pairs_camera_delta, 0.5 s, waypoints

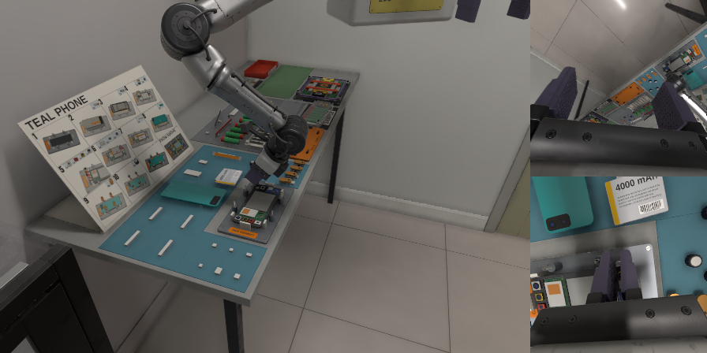R -30 -1 993, -54 57 62, 34 -52 78, 9. L 384 -278 626, 0 83 56, -97 13 -20, 94. Base. Camera 1413, 0 -83 -56

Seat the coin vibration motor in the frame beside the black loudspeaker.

R: position x=+0 y=+6 z=+5 rotation rx=+0.0 ry=+0.3 rz=-0.3 grip=-2 | L: position x=+0 y=+0 z=+0 | base forward=+0 left=+0 turn_left=+0.0
